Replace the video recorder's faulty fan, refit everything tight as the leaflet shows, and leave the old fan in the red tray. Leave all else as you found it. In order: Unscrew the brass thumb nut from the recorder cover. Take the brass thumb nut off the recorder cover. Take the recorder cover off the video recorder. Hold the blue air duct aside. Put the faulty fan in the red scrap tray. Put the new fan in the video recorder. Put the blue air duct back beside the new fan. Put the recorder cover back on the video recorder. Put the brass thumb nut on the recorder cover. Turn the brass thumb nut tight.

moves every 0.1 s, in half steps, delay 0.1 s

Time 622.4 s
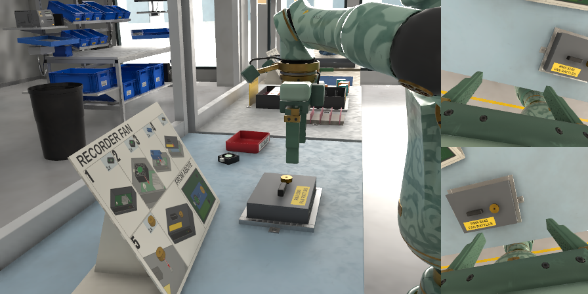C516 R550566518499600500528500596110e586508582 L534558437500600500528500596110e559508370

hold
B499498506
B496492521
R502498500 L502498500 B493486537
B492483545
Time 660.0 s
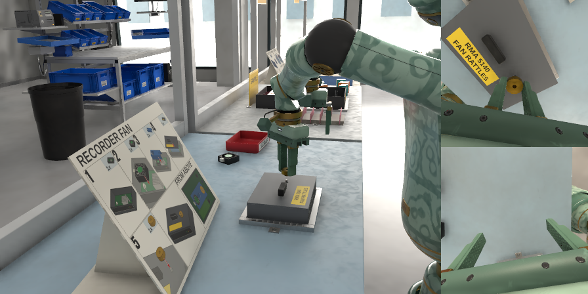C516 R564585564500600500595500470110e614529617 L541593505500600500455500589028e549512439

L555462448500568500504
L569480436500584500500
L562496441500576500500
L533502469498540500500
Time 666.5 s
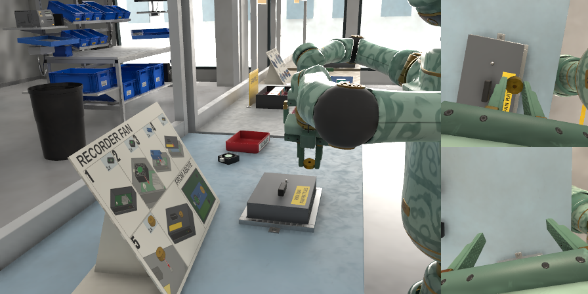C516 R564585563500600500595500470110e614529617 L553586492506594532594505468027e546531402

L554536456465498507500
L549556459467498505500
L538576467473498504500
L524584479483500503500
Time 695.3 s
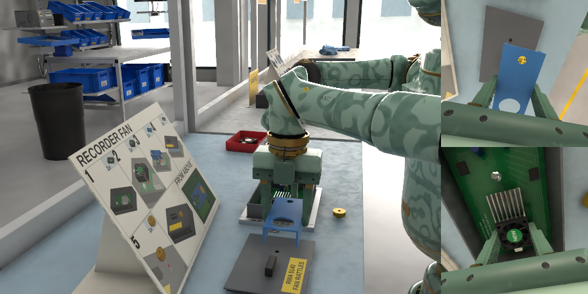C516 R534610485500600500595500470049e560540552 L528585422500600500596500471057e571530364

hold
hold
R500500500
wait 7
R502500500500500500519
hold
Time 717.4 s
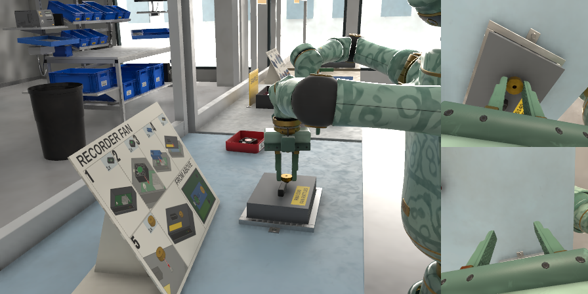C516 R562585563500600500595500470068e612528616 L540599505500600499598500482027e543534434

L500498500504608503500
L502498500502606502500
L502498500502606502500
L502498502504608503500
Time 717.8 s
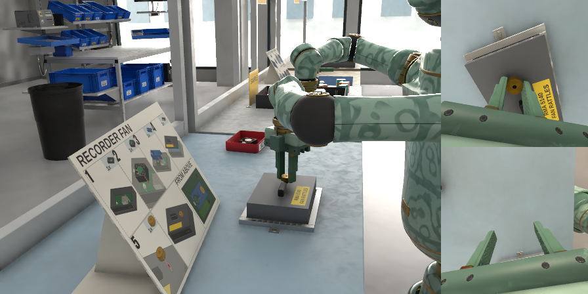C516 R562585563500600500595500470068e612528616 L540599505500600500556499417027e542541433

L502498500504608503500
L502498500504608503500
L500498500504608503500
L500498500504608503500
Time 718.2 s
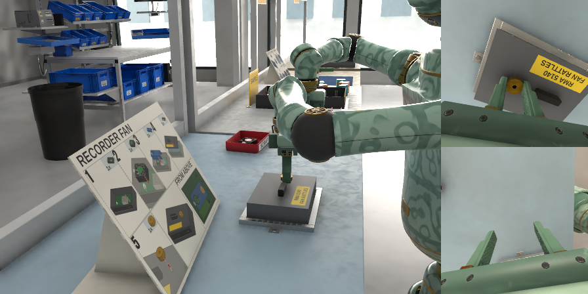C516 R562585563500600500595500470068e612528616 L540600505500600500479500402027e543549433

L500498500504608503500
L502498500504608503500
L502498500502608502500e509540507
L502498500502608502500
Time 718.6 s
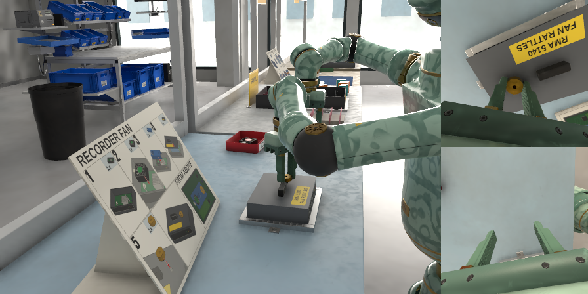C516 R562585563500600500595500470068e612528616 L540600505500600500415500447027e544556434

L500498500502600502500
L500498500502562502500
hold
L502498500502504502500
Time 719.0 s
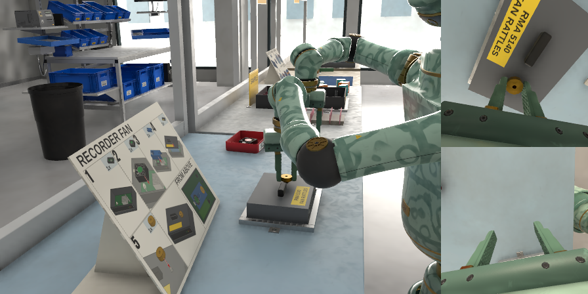C516 R563585563500600500595500470068e612528616 L540600505500600500400500503027e546562435

hold
hold
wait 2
L500498500498498500513
L500498500498490500500
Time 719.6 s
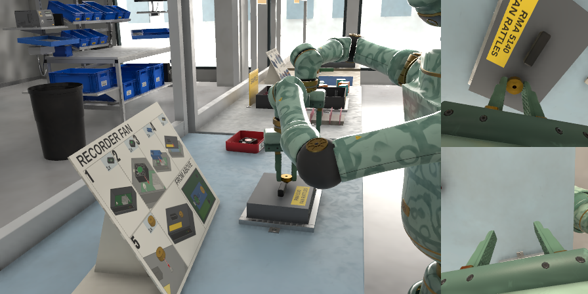C516 R562585563500600500595500470068e612528616 L540600505500600501400500503027e546563435

L502500500500454500500
L502500500500416500500e495482493
L500498500500398500500
L500498500500396498500
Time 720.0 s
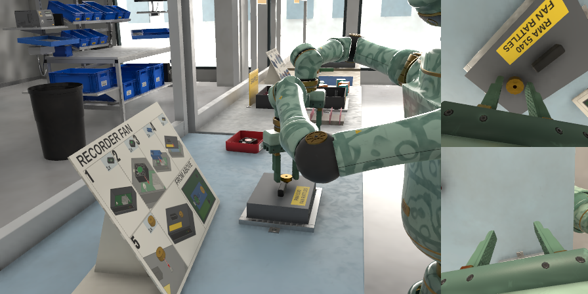C516 R563585563500600500595500470068e612528616 L540600505500600500408500462040e545560435

L502498500500396498500
L502498500500396498500
L500498498500396498500
L500498498498396498500
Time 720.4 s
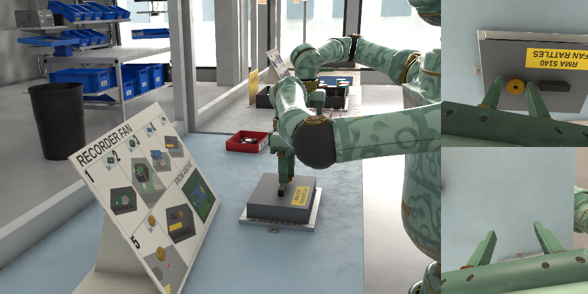C516 R563585563500600500595500470068e612528616 L540600505500600501462500407040e543552433

L502498500498396498500
L502498502500396498500
L502498500500396498500
L500498498498396498500e500472502
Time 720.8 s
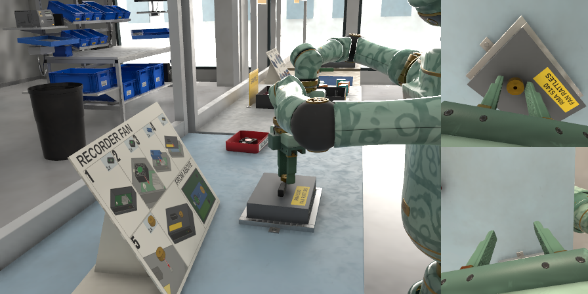C516 R563585563500600500595500470068e612528616 L540599505500600501538501408040e543544433

L502498500498396498500
L502500500500396500500
L500500500500396500500
L500498498500396498500
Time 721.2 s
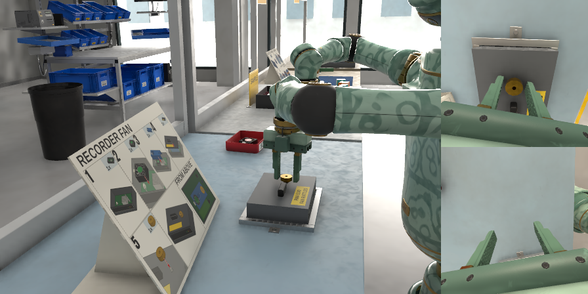C516 R563585563500600500595500470068e612528616 L540600505499600500592501461040e543537433

L500498498498396498500
L502498500498396498500
L502498500500396498500
L502498500500396498500
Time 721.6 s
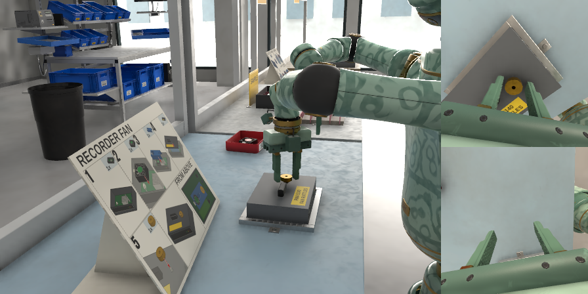C516 R563585563500600500595500470068e612528616 L540599505500600500593500537040e544529435

L500500498500396498500
L500500500500396500500
L502498500498396500500
L502498500498394498500
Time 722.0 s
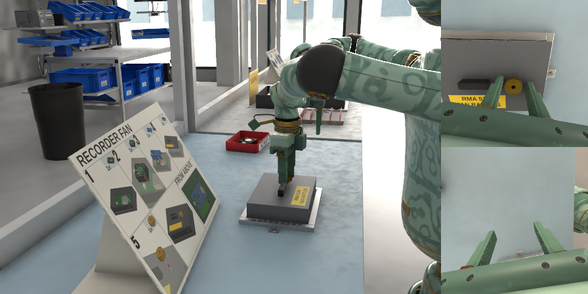C516 R562585563500600500595500470068e612528616 L540599505499600500540500592040e545521437

L500498498500394498500
L500498498500404500500
L500498500500440500500
hold
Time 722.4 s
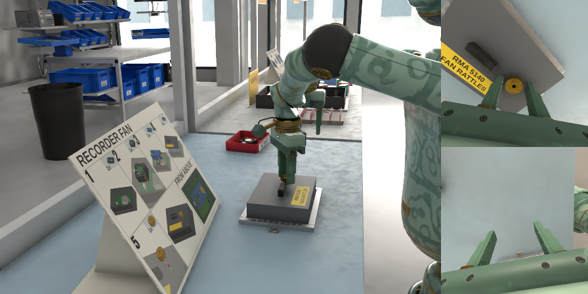C516 R563585563500600500595500470068e612528616 L540599505500600500469500595040e549514441

hold
L502500498
L502500498500500500500
hold
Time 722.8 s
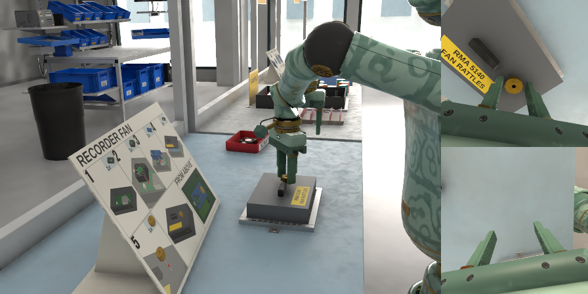C516 R563585563500600500595500470068e612528616 L540599505500600500465500594040e549513441

L500498500500500500482
L502498500500502500500
L502498500500512500500
L502498500500548500500
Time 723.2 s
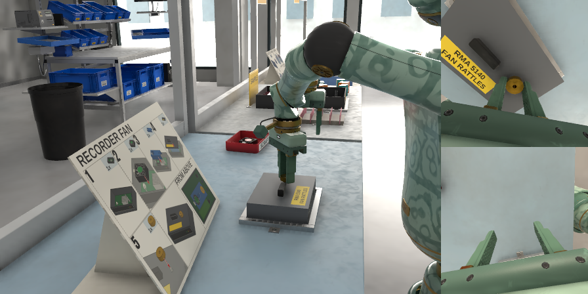C516 R562585563500600500595500470068e612528616 L540599505500600500466500594029e549513441

L502498500502584500500
L502498500502602500490
L502498500502604500500
L502498502502606500500
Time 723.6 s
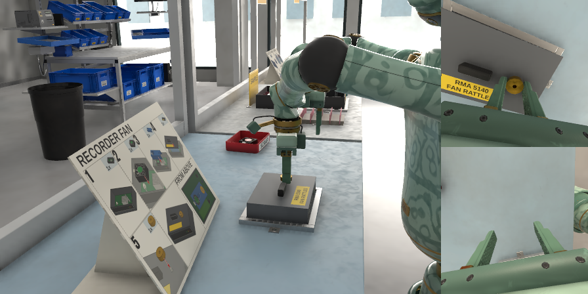C516 R562585563500600500595500470068e612528616 L540599505500600500526500596029e547518438

L502498502502604500500
L502498502502606500500
L502498502504604501500
L502498502504606501500
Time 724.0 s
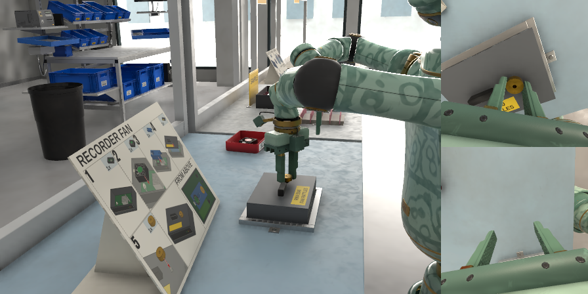C516 R562585563500600500595500470068e612528616 L540599505500600499587500550029e544527436

L502498502502606500500
L502498502502604502500
L502498502502604502500
L502498502502604500500
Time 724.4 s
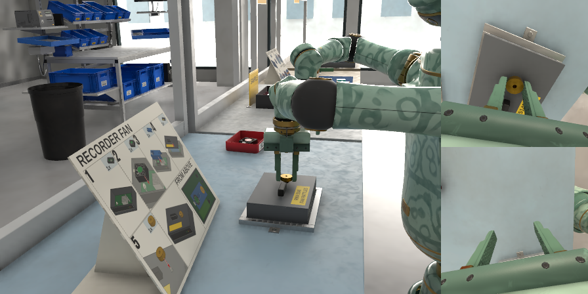C516 R562585563500600500595500470068e612528616 L540600505500600499597500474029e543535434

L502498500502606500500
L502498500502604502500
L504498501502604502500
L504498501504604501500
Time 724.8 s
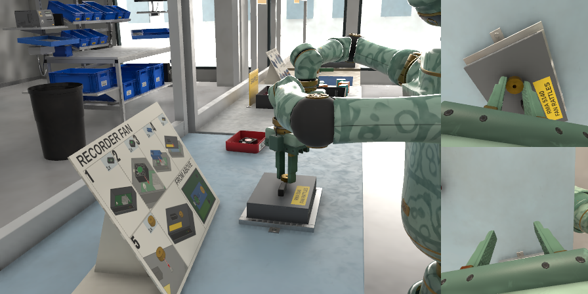C516 R562585563500600500595500470068e612528616 L540600505500600499550499414029e543542434

L502498500504606501500
L502498500502606500500
L502498500502606502500
L502498500504604503500
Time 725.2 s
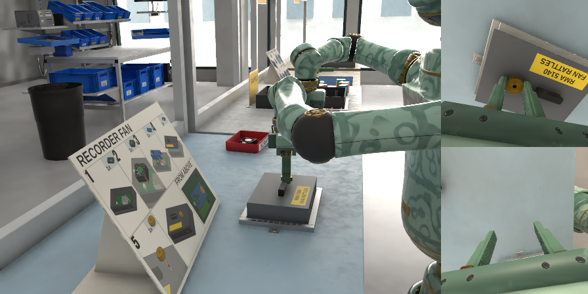C516 R563585563500600500595500470068e612528616 L540600505500600499475499403029e543549434

L502498500502604502500
L502500498502606500500
L500500498502606500500
L500500498502602500500e509540506
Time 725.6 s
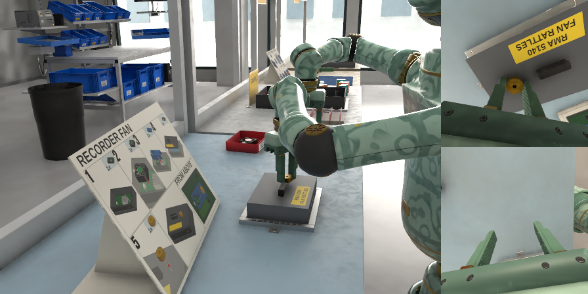C516 R563585563500600500595500470068e612528616 L540600505500600500414500449029e544556434

L500500498502598502500
L500500500502560502500
L500500500500522500500
hold
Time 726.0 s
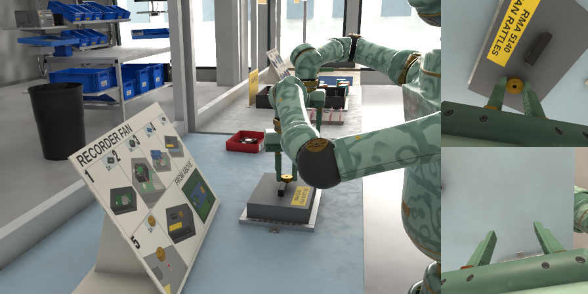C516 R563585563500600500595500470068e612528616 L540600505500600500400500503029e546563435

hold
L500500500500498500511
L500500500500490500500
L500500500500452500500
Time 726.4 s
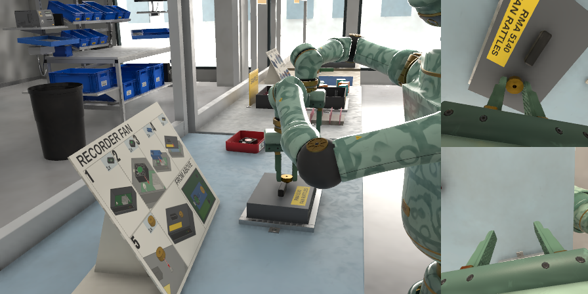C516 R563585563500600500595500470068e612528616 L540600505500600500400500502040e546563435

L500498500500414500500
L502498500500396498500
L502498500500392498500e493468495
L502498500498392498500
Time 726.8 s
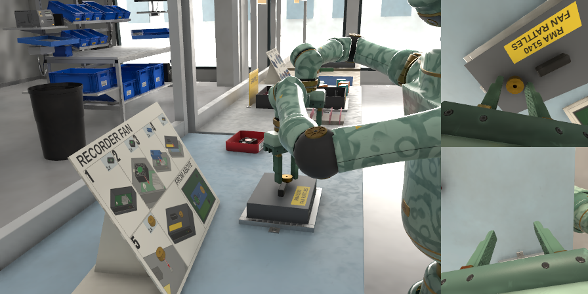C516 R563585563500600500595500470068e612528616 L540600505500600500418500443040e544557434

L500498498498392498500
L500498498500392498500
L500498500500394500500
L502498500500394500500
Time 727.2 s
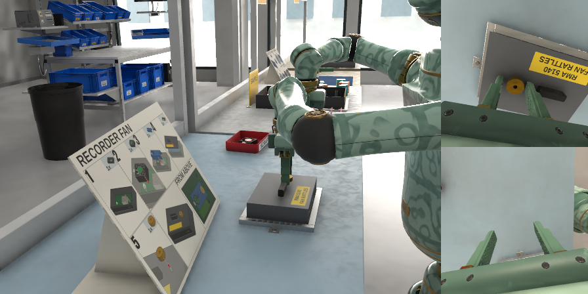C516 R563585563500600500595500470068e612528616 L540600505500600500484500401040e543550433

L502498500500392498500
L500498500500392498500e498470500
L500498500498394498500
L502498500498394498500
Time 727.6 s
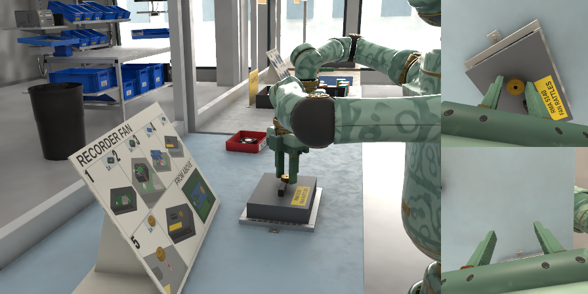C516 R563585563500600500595500470068e612528616 L540600505500600500560500420040e542542433

L502498500500394498500
L502498498500392498500
L500498498500390498500
L500498500500392498500
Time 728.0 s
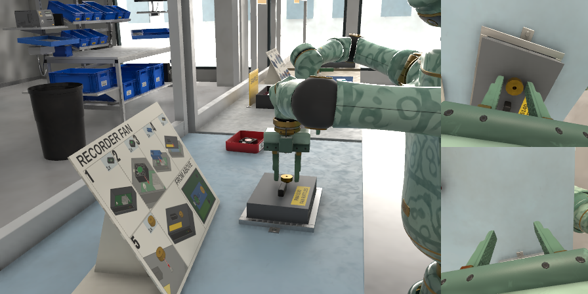C516 R563585563500600500595500470068e612528616 L540600505500600500599500488040e543534434

L502498500498394498500
L502498500498392498500
L502500500500394500500
L500500498500392500500
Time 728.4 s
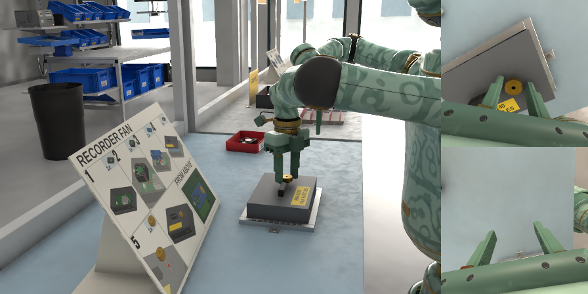C516 R563585563500600500595500470068e612528616 L540600505500600500578500563040e544526436

L500498498498392498500
L500498500500394498500
L500498500500394500500
L502498498498392498500
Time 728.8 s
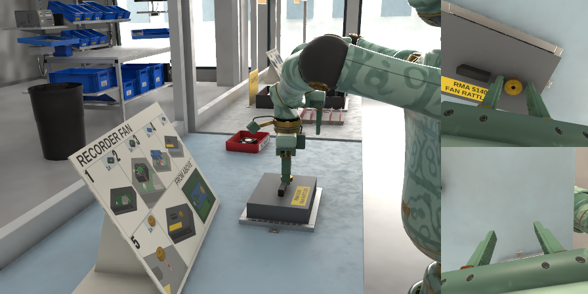C516 R563585563500600500595500470068e612528616 L540600505500600500509500600040e547518439

L502498500500398498500
L500500500500436500500
hold
hold
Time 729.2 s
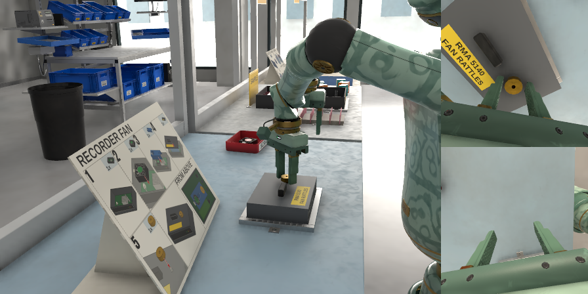C516 R563585563500600500595500470068e612528616 L540599505500600500452500588040e550511442

hold
L502498498500502500482
L502498500500512500500
L502498500500548500500
L500498502502586500500
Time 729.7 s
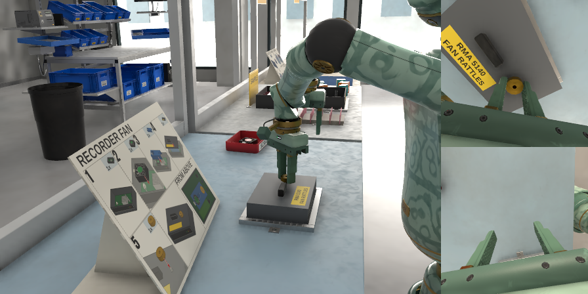C516 R563585563500600500595500470068e612528616 L540599505500600500455500589027e550512442

L500498502502606500500
L502498502502610502492
L502498502502608502500
L502498502502608500500
